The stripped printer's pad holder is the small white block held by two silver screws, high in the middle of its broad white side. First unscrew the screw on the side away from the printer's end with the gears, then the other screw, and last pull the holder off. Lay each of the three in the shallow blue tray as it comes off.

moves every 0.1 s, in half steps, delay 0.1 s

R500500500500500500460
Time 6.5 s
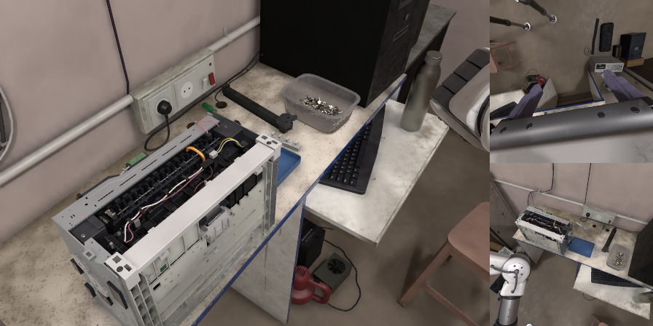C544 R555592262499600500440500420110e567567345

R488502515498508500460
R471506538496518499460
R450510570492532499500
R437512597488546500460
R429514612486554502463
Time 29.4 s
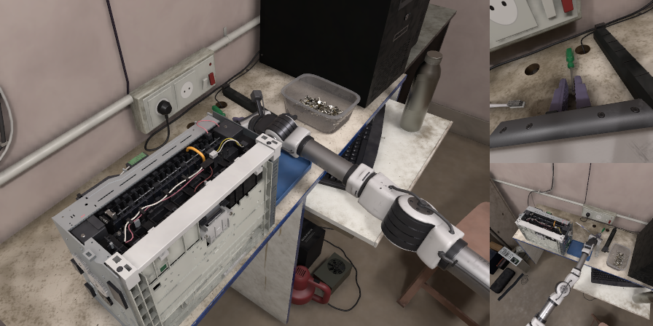C544 R487687485443544569577501564007e581665377

hold
hold
hold
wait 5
R501486496
R505470491
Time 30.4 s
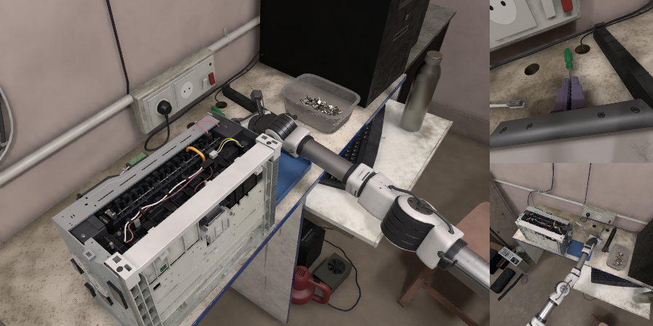C544 R488686485443544569577500564004e583665378

R517456480
R526450469
R533452462
R534460460
R524478473
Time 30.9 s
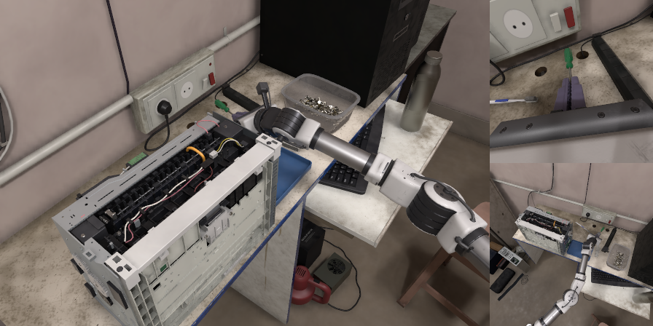C544 R493675478443543570577500563004e603665389

R510492489
hold
hold
hold
hold
R510474515509498505500
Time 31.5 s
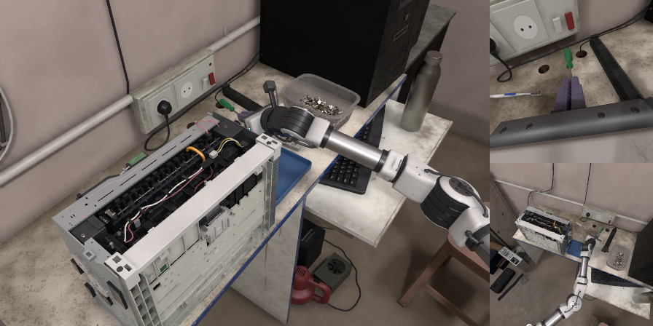C544 R496673475443544569577500564004e606665390

R524444529519494511500
R543412542530490516500
R555394544538486517500
R566386535544478518500
R572390520548474516500
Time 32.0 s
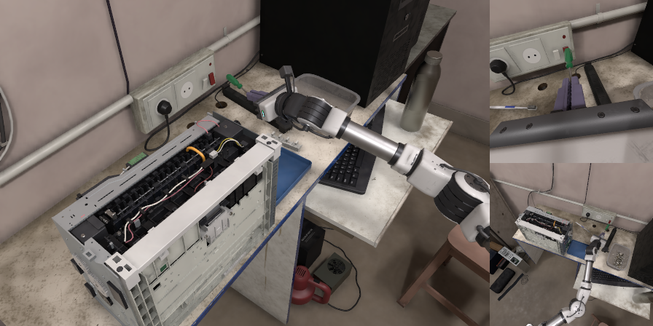C544 R505653484433520572572493569004e620663394

R568416503543472512500
R556444487536472505500
R551454481532472502500
R556470471530470500500e570364475
R568492463527468494500e561372466
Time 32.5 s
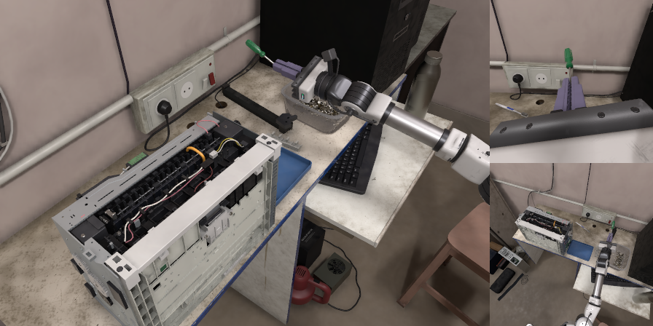C544 R521635482417491555555471578004e641646393

R567520448522460487500
R571546435518454482500
R577572421513450478500e553470481
R577592419505452474500e552488485
R575598421497456473500e538488487
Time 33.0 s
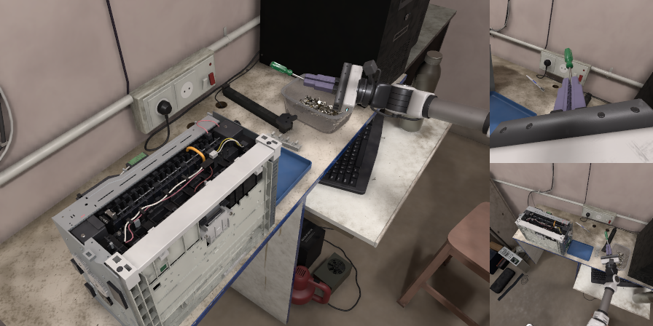C544 R540646466402497519518452586004e656632386

R575600423494458473500e526488487
R578600428490460470500e517490490
R580600430486462470500e513494494
R582598430482464469500e509496495
R584596428480466467500e508500497
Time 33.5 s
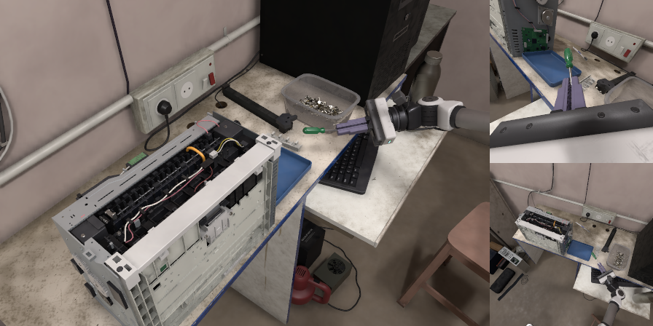C544 R561671446404521483476460588004e661629383

R586594429476466465500e516514500
R590590429474468464500e514518504
R592586433473470462500e503512504
R576568445478476467500
R553550463483482476500
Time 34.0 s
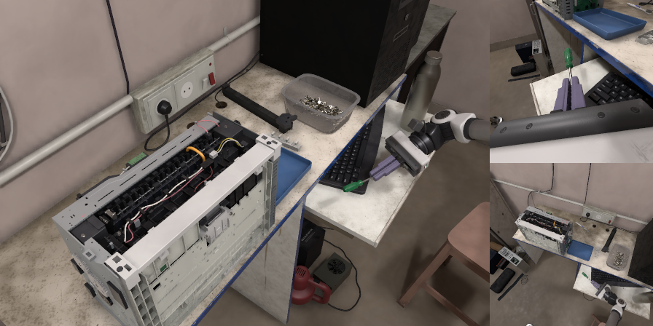C544 R584694429422540452444491583004e664631383

R525546479492488487500
R507550493
R500542500
R500532502
R498516500
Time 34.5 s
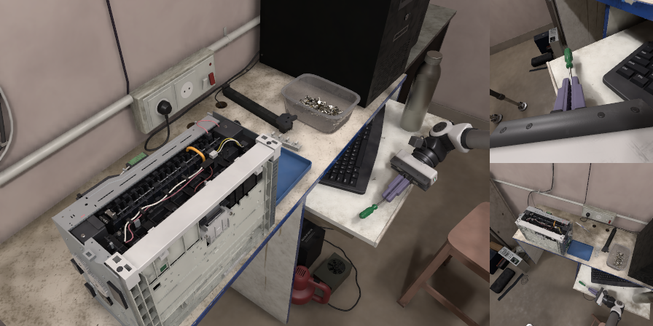C544 R589705425429543445439500579004e663636385

hold
hold
hold
R500510500
R500516500
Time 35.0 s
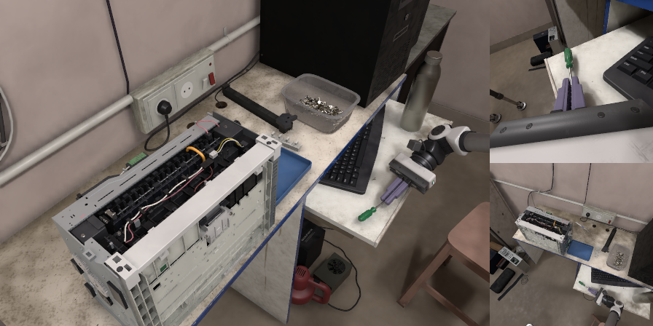C544 R589707425429544445439499579004e663637386

R500514500
hold
hold
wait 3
R502498502
hold
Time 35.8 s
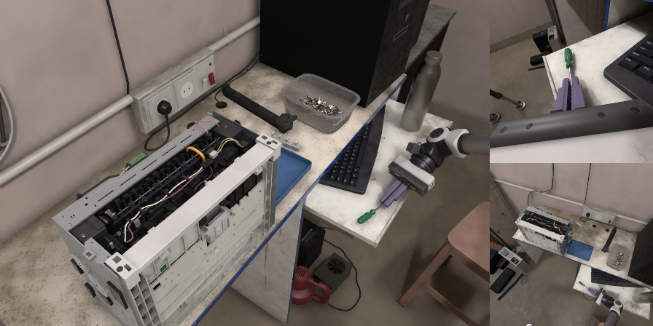C544 R589709425429544445439499579004e663638386

hold
hold
R500504500
R500506500
hold
hold
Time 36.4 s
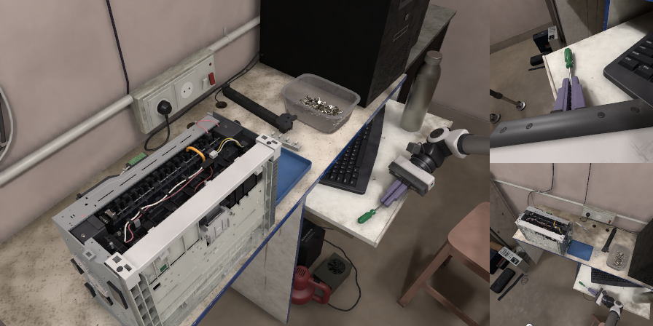C544 R589709425429543445439499579004e662638386

R500500500500500498500
R500498500500500498526
hold
hold
hold
hold
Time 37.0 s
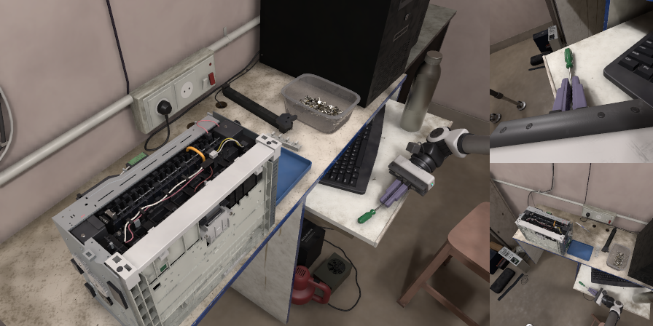C544 R589709425429544445439500579021e662638386

hold
hold
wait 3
R504486503
R507468505
R509442507
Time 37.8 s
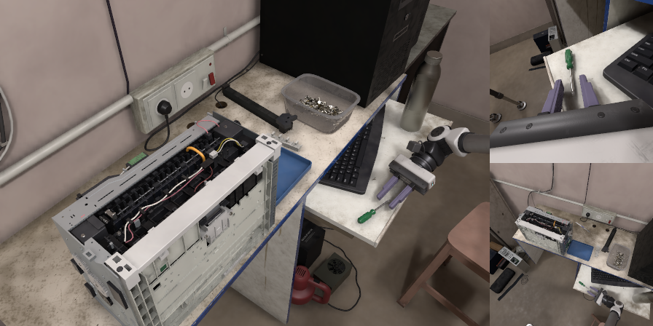C544 R590706426429544445439500579030e662636386

R503430504500500502510
R484436486498496512500
R459450458495488526500
R434448433491482539500
R420434417489478549500
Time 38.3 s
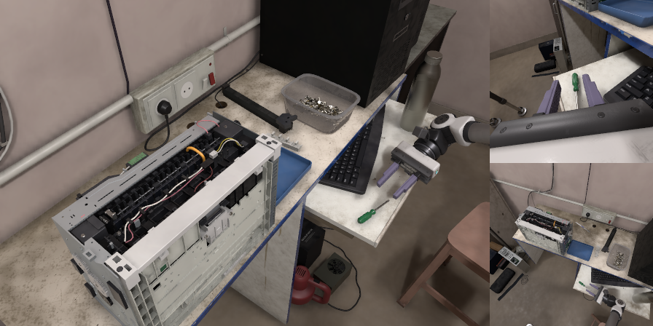C544 R583690419427530439434492574040e664632383

R417422408488478557500
R422418407488480559500
R428412408486482561500
R434408406486484563500
R442404408483486564500
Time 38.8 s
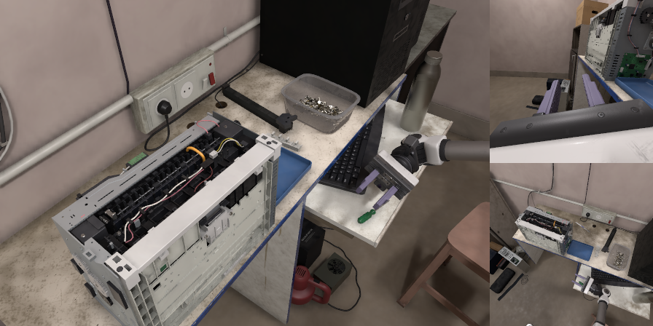C544 R563668394435486425434463565040e665639386

R448400408481490566500
R453396411479492568500
R461394412477494570500
R471392415472498571500
R478390420468502572500
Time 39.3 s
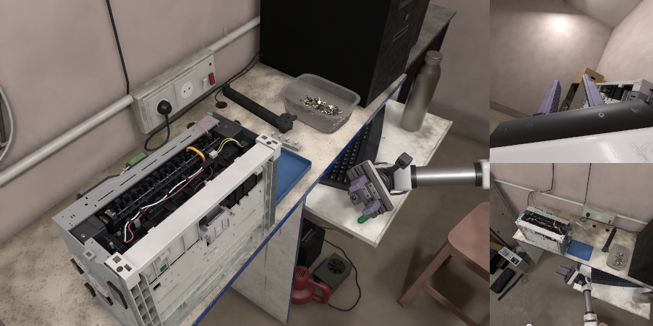C544 R553640371464439429460441571040e659656391

R489392428463504570500
R499396435459506567500
R507400446455510565500
R514406457451512562500
R520416470446514557500e386570489
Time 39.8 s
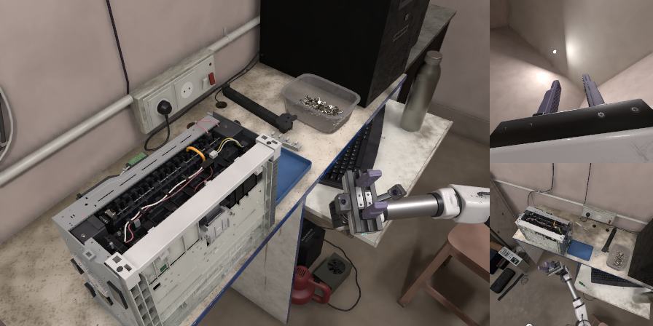C544 R554613356509409459498459591040e637680394

R526424483443516551500
R531434498439518546500
R533444512436518542500
R530460530431518535500e396534460
R529474542430520529500e407522459
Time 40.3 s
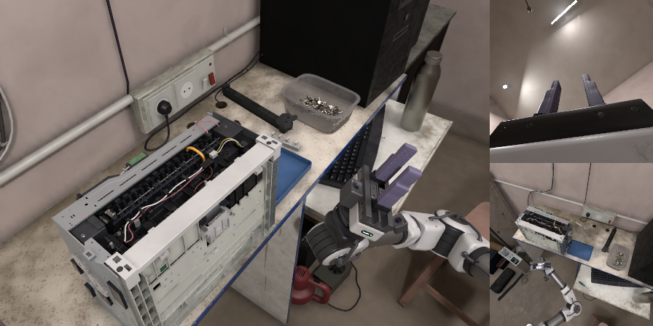C544 R563597358545411507519517597040e608693387

R527492556426520523500e419520459
R522508565425520518500e427518458
R515524573424520512500e439518460
R510540576425518506500e442530452
R504558579423518500500e444550438
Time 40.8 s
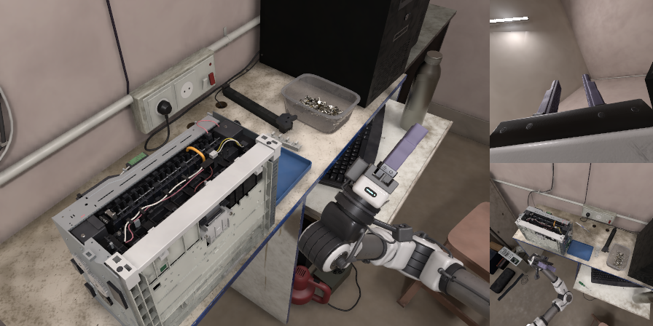C544 R568600375562439550527576559040e590698376

R495574582424518494500e445560426
R487590579425518488500e452562421
R484604575425518484500e460560420
R481616566426516478500e472554426
R480626558428514476500e481552429
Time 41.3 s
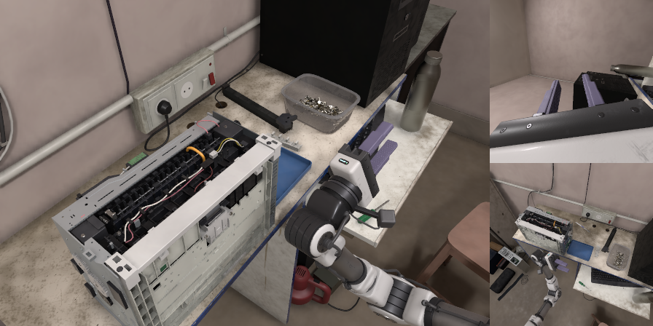C544 R566625396567475570541591493040e578713356

R480634548433514473500e487552428
R481638540437514470500e493550430
R484640530440514468500e504548438
R487640522442512466500e508544441
R492638513446512465500e515544448
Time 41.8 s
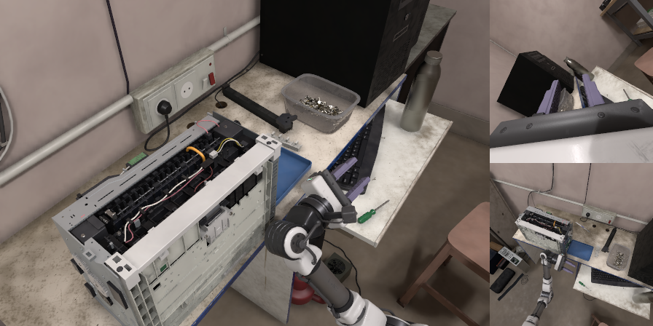C544 R561661405572496569558557442040e578726339

R495640505448512465500e519544448
R502640500450510463500e526542453
R505632495453510461500
R509606493464508469500
R511576495475506478500e518524474
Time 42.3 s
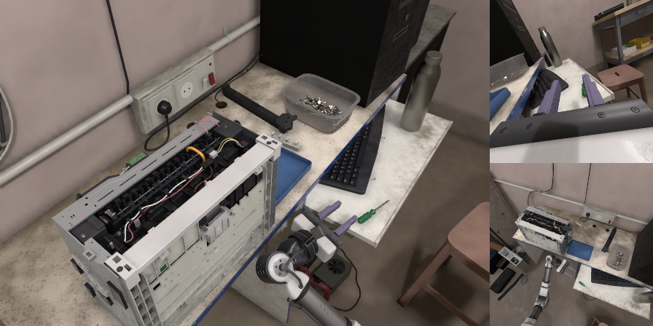C544 R562695405578500562562507422040e585737329

R519554507487502490500e515518478
R526542520
R522524517
R509508507
R500500500500500500500
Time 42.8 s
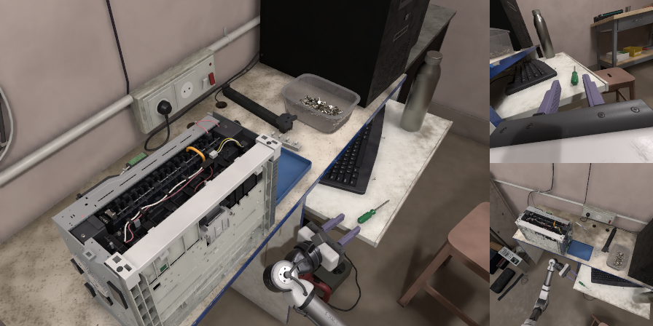C544 R566704408579500562562500421040e589741326

hold
R505500505500500500492
R541508528500502500500
R576514552
R577514555
R553510539
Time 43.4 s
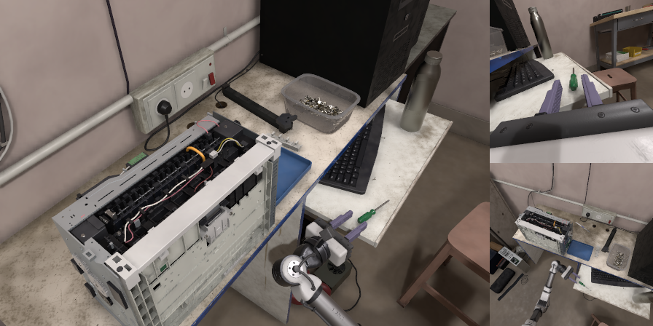C544 R577706415580500561561500420032e595743327

R526510520
R509512507
R500508500
hold
hold
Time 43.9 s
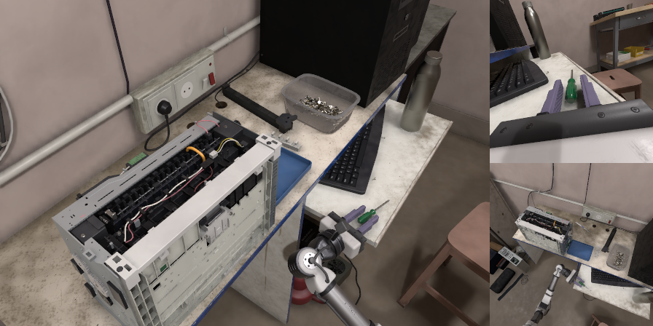C544 R582708418579499561561500421032e597744327

hold
hold
R500504500
R500508500
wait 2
R498500500498500500468
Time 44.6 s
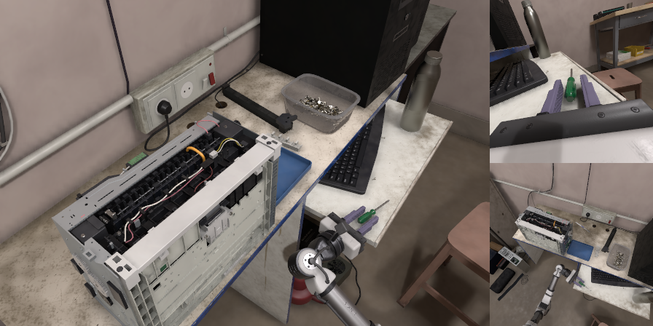C544 R582709418579500561561501421032e597745327

R498498500
hold
hold
hold
hold
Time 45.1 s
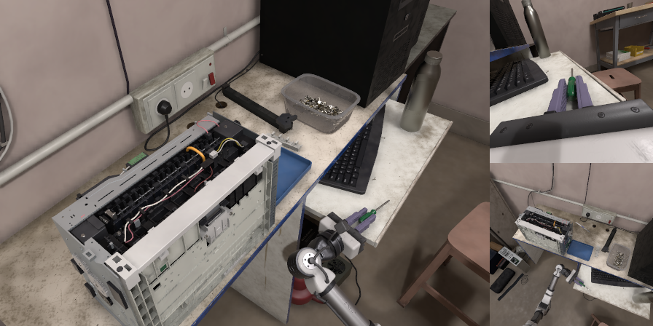C544 R582709418579500561561500421017e597744327

hold
R500488500
R500474500
R500458500
R500450500
R502452500
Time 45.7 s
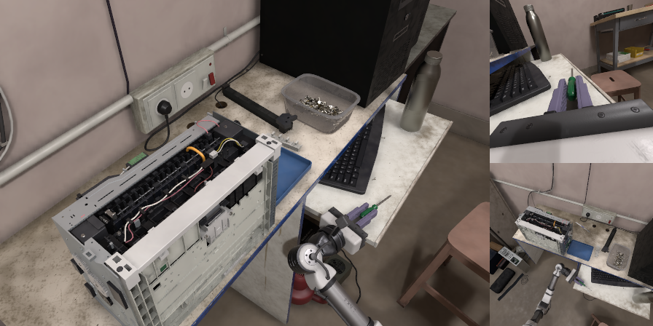C544 R582701418579500561561500421017e594743329

R500462500
R500480500
R500492500
hold
hold
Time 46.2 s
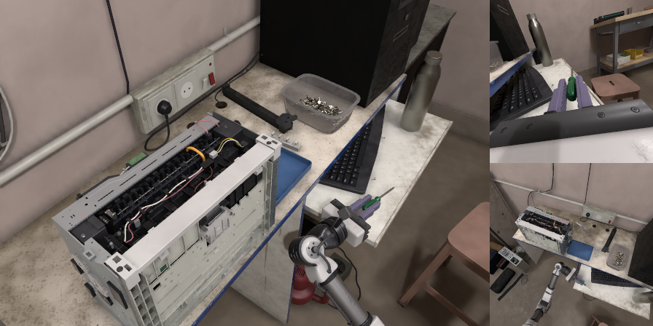C544 R582696418579500561561500421017e592741330

hold
R500496500
R500490500e498490500
R500480500e500478498
R500472500e500468498
R500466500e500464500
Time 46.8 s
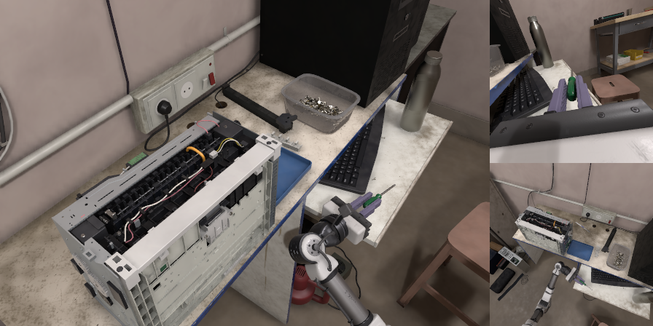C544 R582692418579500561561500421017e592737330

R500458500e500460502
R500450500e498456502
R500446500e496454501
R500452500e498456502
R500458500e500458500
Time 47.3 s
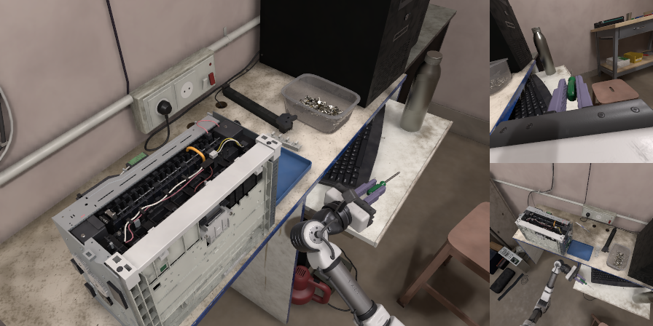C544 R582679418579500561561500421017e592726330

R500460500e502458500
R500458500e500458500
R500458500e500458500
R500458500e500458500
R500458500e500458500
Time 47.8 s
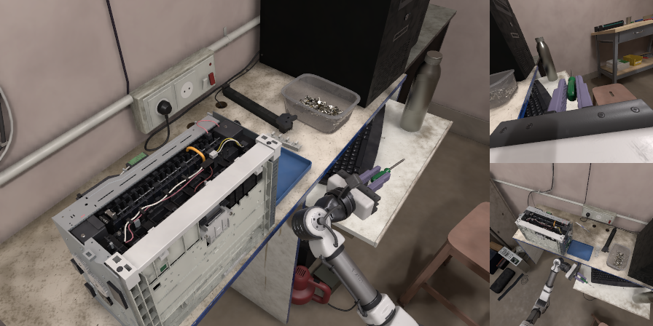C544 R582668418579500561561500421017e592715330

R500458500e500458500
R500460500e500458500
R500458500e500458500
R500458500e500458500
R500458500e500458500
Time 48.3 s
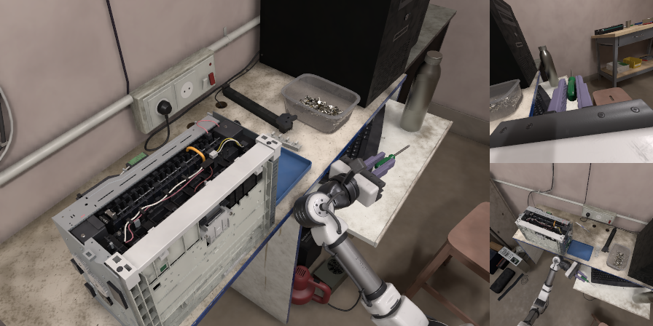C544 R582657418579500561561500421017e592704330

R500460500e500458500
R500458500e500458500
R500458500e500458500
R500456500e500458500
R500460500e500458500
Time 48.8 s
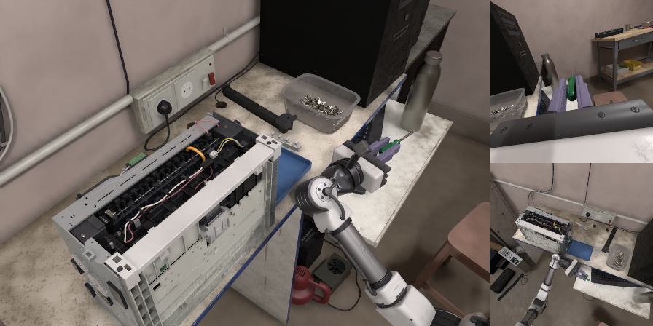C544 R582646418579500561561500421017e592693330

R500458500e500458500
R500458500e500458500
R500458500e500458500
R500460500e500458500
R500460500e500458500
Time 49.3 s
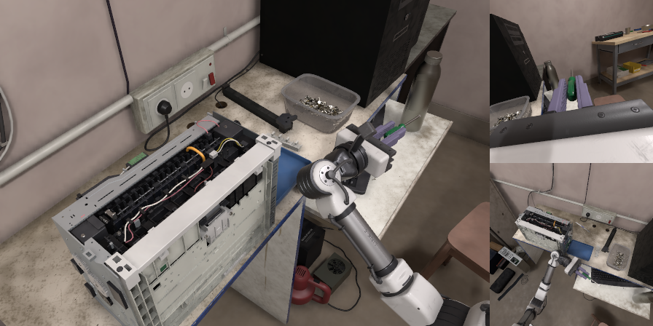C544 R582635418579500561561500421017e592682330

R500460500e500458500
R500458500e500458500
R500458500e500458500
R500458500e500458500
R500462500e502460498
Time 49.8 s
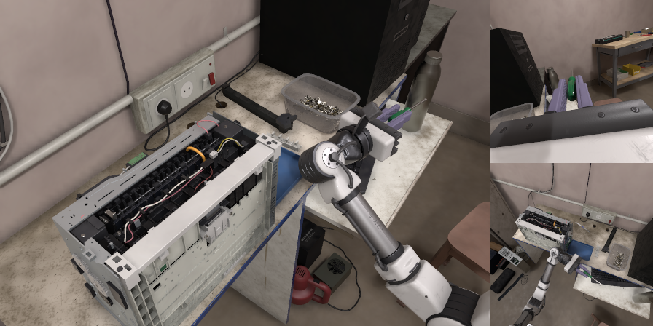C544 R582624418579500561561500421017e592671330

R500470500e504462497
R500478500e504472499
R500488500e502484500
hold
hold
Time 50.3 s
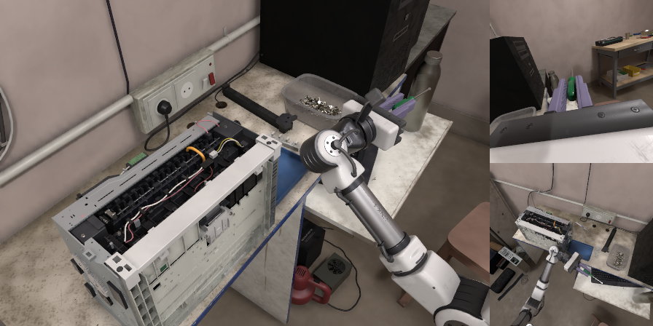C544 R582620418579500561561500421017e593665330

R488492486513492510500
R474486470526484520500
R458484454536474531500
R451486447543468538500
R445488442545464544500
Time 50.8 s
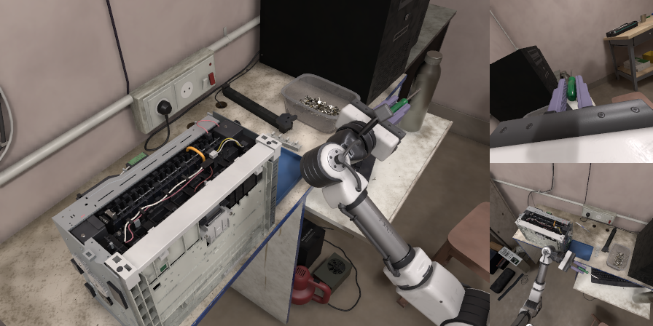C544 R574617410568499573570531436017e595668324

R447490441542462548500
R447492441536460549500
R445496442532458551500
R445500442527456552500
R445504442525456554500
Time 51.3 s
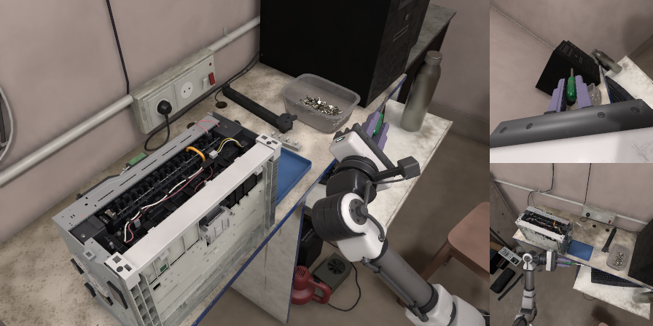C544 R559615395538495592561577479017e604673316

R445506442519454555500
R445510442513454556500
R445514442507452557500
R443518442503452557500
R441522440499452556500
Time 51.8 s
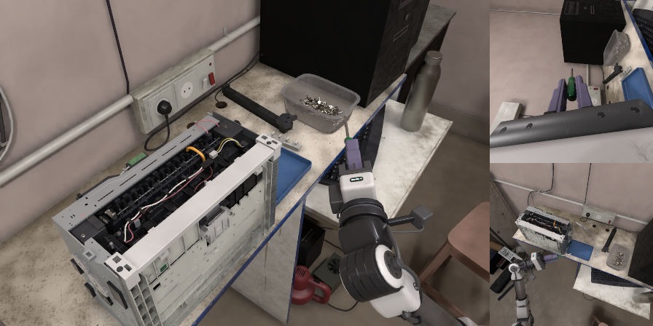C544 R544618380500493600517598507017e615677309

R444526438493452556500
R444530436487452555500
R446534434481454554500
R446538432475454553500
R447542430471454551500
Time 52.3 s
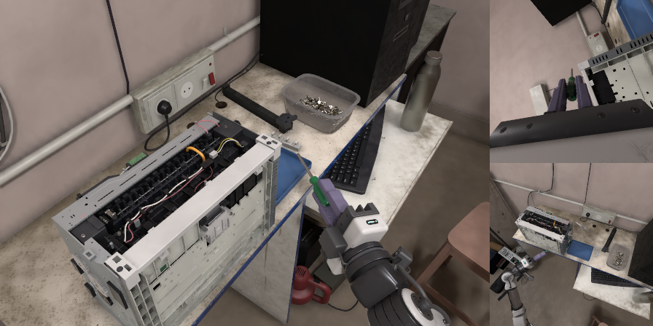C544 R529626364461495592466594491017e627679305

R451544431467456548500
R455548429461456547500
R457550430458458545500
R463550432456462541500
R473542446462470531500
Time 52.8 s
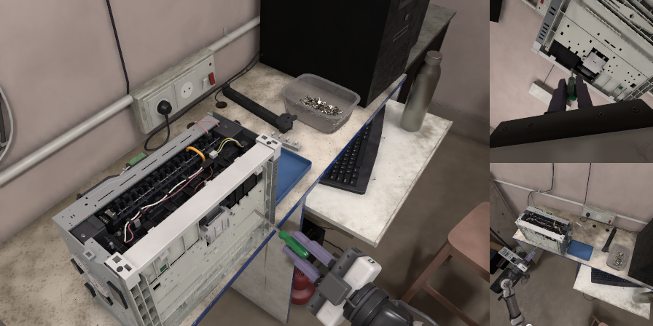C544 R517638346431499572444563446017e638680302

R483530461471480522500
R490514481484490512500
R497506494496496503500
hold
hold
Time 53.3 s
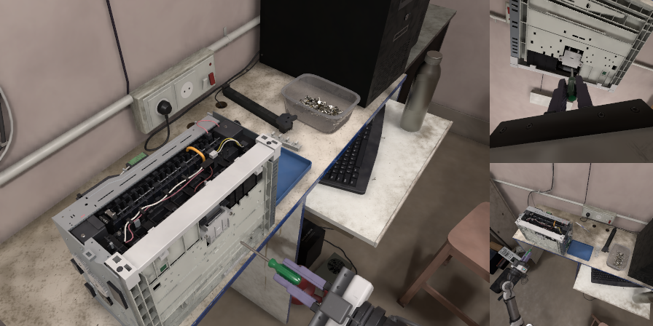C544 R514642341424501565444549433017e642679302

R482498498502500498500
R464500495504500499500
R454502494504500499500
R456502494
R468500500
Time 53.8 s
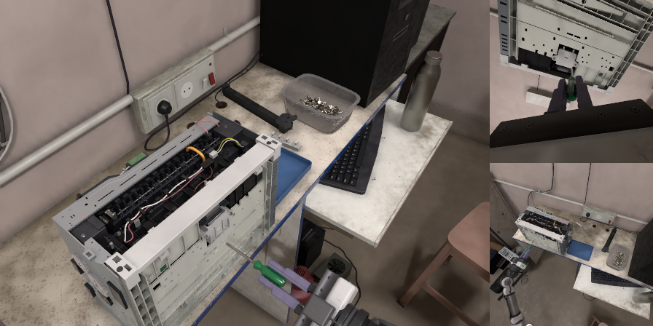C544 R506643340424500565444551434017e633680303

R481500508
R493500509
R497500504
hold
hold
R492500503
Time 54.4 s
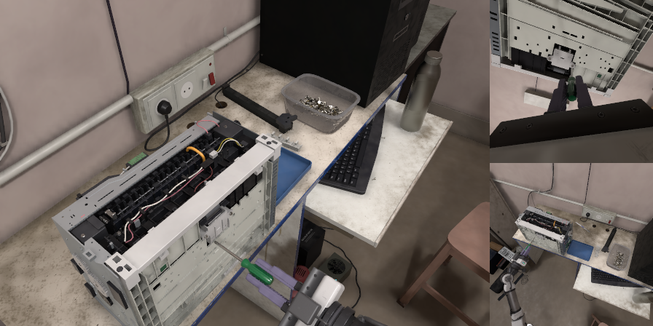C544 R504643341424500565444551434017e631680304

R485500508
R485500510
R489502509
hold
R498500502
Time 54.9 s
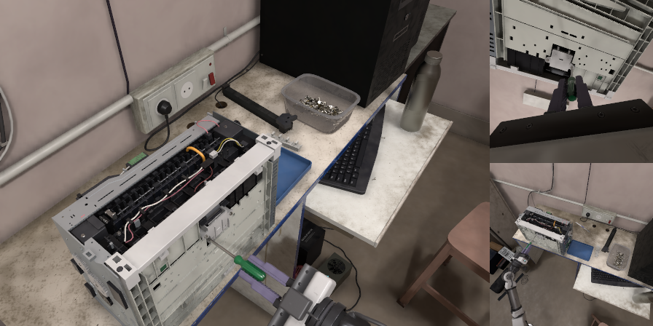C544 R501643343424500565444551434017e628679304

hold
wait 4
R497500504
R495500505
hold
hold
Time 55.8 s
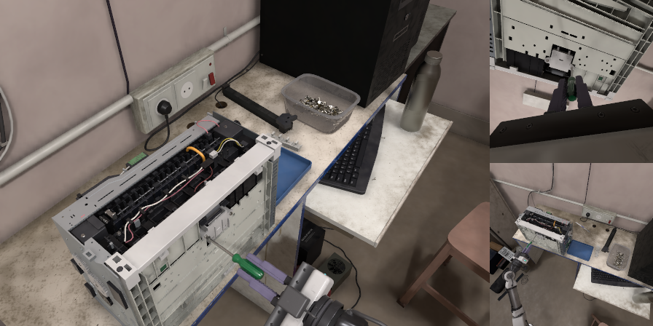C544 R500643343424500565444551434017e627679304

R500500502
R502502502
R501504504
R501504504
hold
R502502502
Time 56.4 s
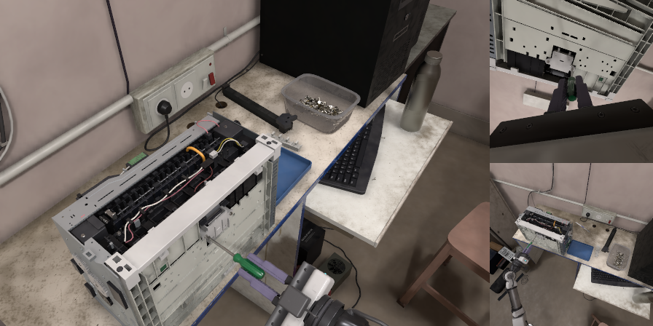C544 R500643344424500565444551434017e628679304

R499500504
R496498501
hold
hold
R496498501502498500500
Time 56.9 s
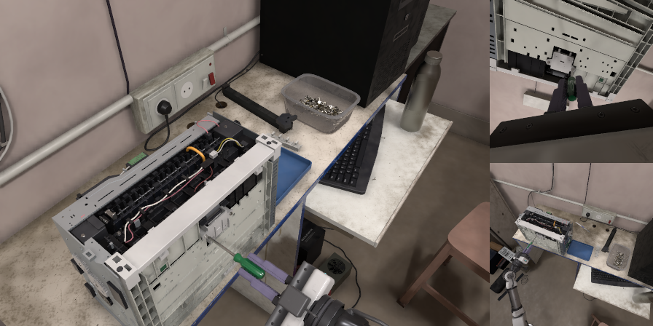C544 R501644344424500565444551434017e628679304

hold
hold
R499496496
R503496490
R512496483
R519498480
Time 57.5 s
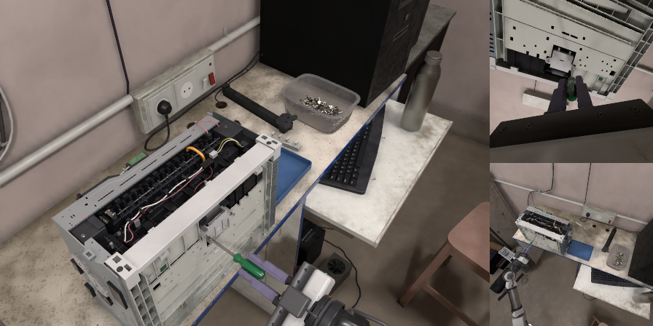C544 R501643343424500564445551434017e629680304

R514500486
hold
hold
hold
R493500505502500498500
R487498510
